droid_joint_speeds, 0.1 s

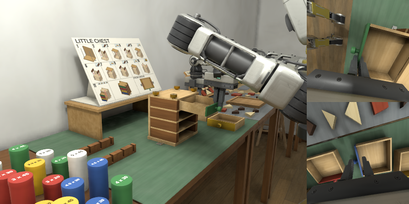R joints 99 26 -122 29 -61 84 90, 609 -362 75, 0 0 -100, -100 2 0, 26. L joints 117 9 -99 104 111 -80 0, 345 -35 151, 6 0 -100, 100 -3 6, 5. Torso joints 335. Base. Camera -13 825 383, 59 -77 -23, -80 -61 0

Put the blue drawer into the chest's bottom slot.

[-0.07, -0.04, 0.01, -0.07, 0.00, -0.03, -0.02, 0.76, -0.03, -0.01, -0.01, -0.09, -0.01, -0.02, -0.08, 1.00, -0.001, 0.000, 0.000, 0.00]
